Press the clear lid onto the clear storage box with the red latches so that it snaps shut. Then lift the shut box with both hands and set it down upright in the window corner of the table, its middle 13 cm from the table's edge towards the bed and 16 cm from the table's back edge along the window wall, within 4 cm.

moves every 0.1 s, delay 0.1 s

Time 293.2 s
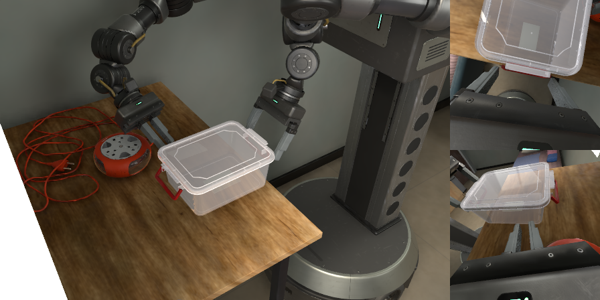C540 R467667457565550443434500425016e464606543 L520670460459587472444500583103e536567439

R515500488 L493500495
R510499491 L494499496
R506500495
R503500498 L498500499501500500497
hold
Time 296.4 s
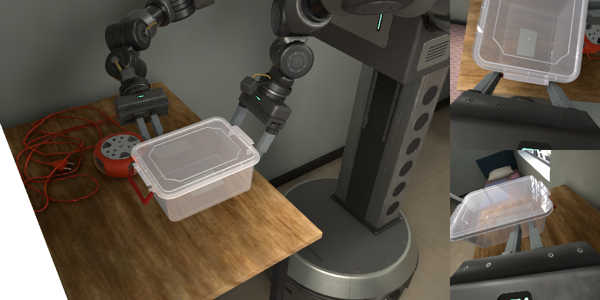C540 R463651435537542417408500460016e464614551 L508653436456587476452500588091e554553411

R485499475496521499500 L485499467500504501500
R486500476495521499500 L485499468499504501500
R486500475495520500500 L485499468499504501500
R486500475495520500500 L485499468499504501500
R486500475496520500500 L484499467500504501500
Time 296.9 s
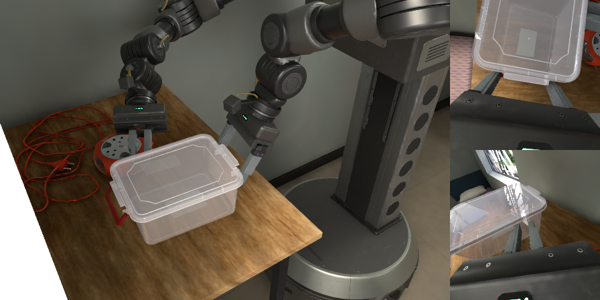C540 R456651422506535406400500494016e468624549 L500653420455587479458500591091e563557397

R488500475496520500500 L485499467500504501500
R488500475496520501500 L485498467499504501500e512505488
R488500476496520501500 L485499468499504502500e510504491
R489502476496519502500 L485501469499504502500e508506492
R490505478496517502500 L486504471500503501500e507514490
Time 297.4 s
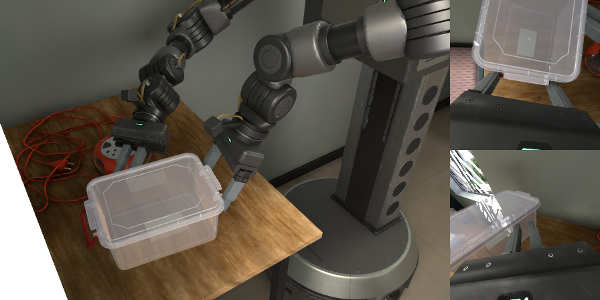C540 R449652410473528408404501528016e475632539 L493654403454587482465500594091e570561390

R494511482497513502500 L489510478500502501500e505522489
R496517489498509501500 L493516485500502501500e502524491
R498521494499505501500 L496519493
R500522498 L498520498
R501521500 L499519501
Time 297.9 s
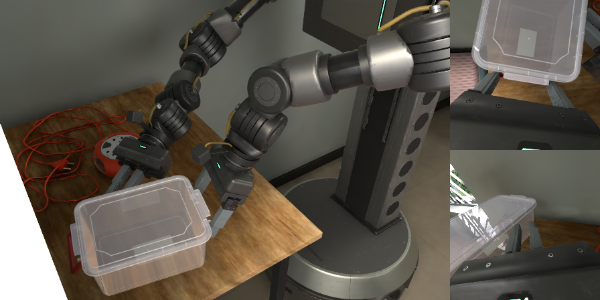C540 R446659404457524413410500545016e484637528 L488661395453587484468500595091e572570386

R501518500 L500518501
R501514500 L501513500
R501511500 L501510500
R501508500 L500507500
R500506500 L500506501
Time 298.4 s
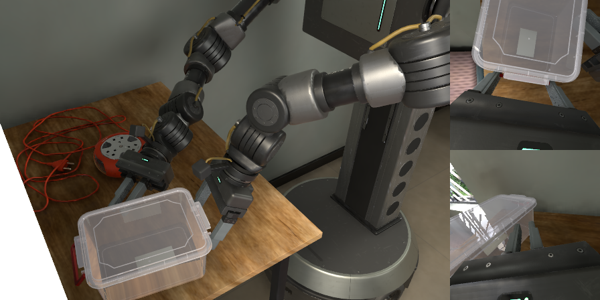C540 R446667404457524413410500544016e487640526 L488668395453587484468500595091e571575386

R500504500
R500502500 L500501500
hold
hold
L500501500500500500518
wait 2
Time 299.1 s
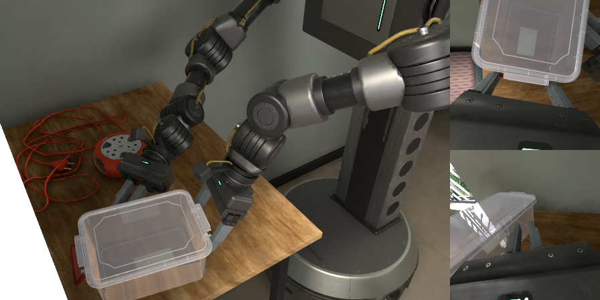C540 R446668404457524413410500544016e488641526 L488670395452587484468500595091e571577386

hold
hold
hold
R503499505 L503496502500500499500
R507499515 L510491504
R512498526500500500526 L517483506501500497500
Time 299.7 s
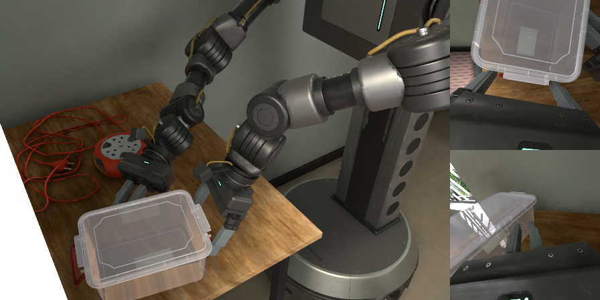C540 R447668404457524413410500544016e488641526 L489670395453587484468500595109e571577386

R516494534 L523476508502500495500
R518490533500500500540 L525469508502500494500e512470499
R514491527500500500531 L523467507502500493500
R509493518 L519470506502500493500
L514476504502500494500
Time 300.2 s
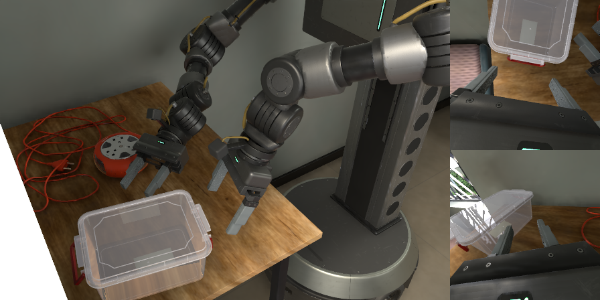C540 R454665418457524413411500545058e483646543 L499657398459590486468500595109e576565384

R501500502 L509486502
hold
L501499500
hold
hold
